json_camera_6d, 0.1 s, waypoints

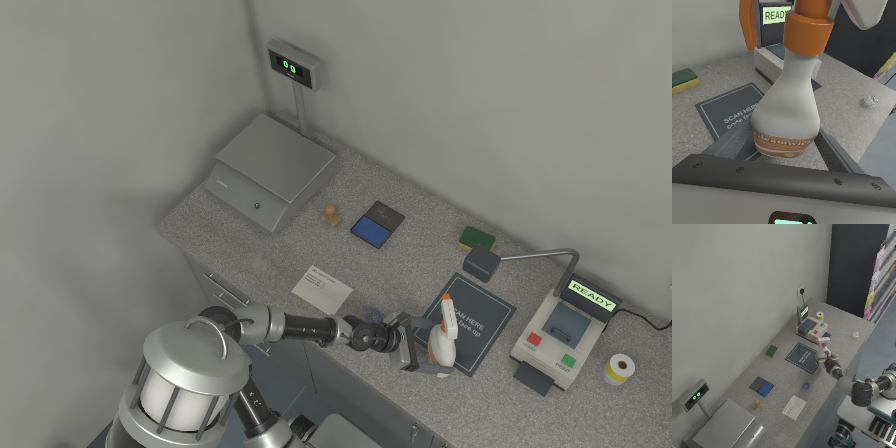R 271 314 1512, 83 23 51, 10 83 -54, 103. Camera 1566, -6 -55 -84
{"arm": {"position": [0.271, 0.314, 1.512], "rotation": [0.553, -0.502, -0.665, 0.101, 0.833, -0.545], "gripper": 0.103}}

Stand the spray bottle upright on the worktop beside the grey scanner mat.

{"arm": {"position": [0.294, 0.359, 1.480], "rotation": [0.536, -0.355, -0.766, -0.197, 0.830, -0.522], "gripper": 0.093}}
